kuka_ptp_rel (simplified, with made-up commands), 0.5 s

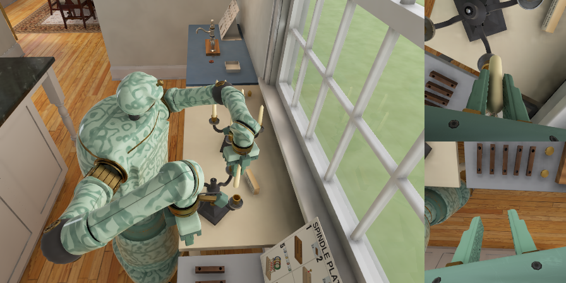R joints 154 57 -111 92 -123 151 -62, 434 -359 392, 0 0 -100, 58 -82 0, 34. L joints 123 0 -90 67 -112 126 -31, 498 -34 289, -5 2 -100, 82 58 -3, 18. Torso joints 265. Base. Camera 592 -674 1023, -21 71 -68, 96 29 0

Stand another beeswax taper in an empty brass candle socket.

R: PTP_REL {A1 -0.02, A2 0.02, A3 -0.04, A4 -0.07, A5 -0.01, A6 -0.03, A7 -0.08}
L: PTP_REL {A1 -0.39, A2 -2.54, A3 -0.50, A4 -3.25, A5 -0.04, A6 -0.45, A7 -0.63}
L: GRIP(14.1)
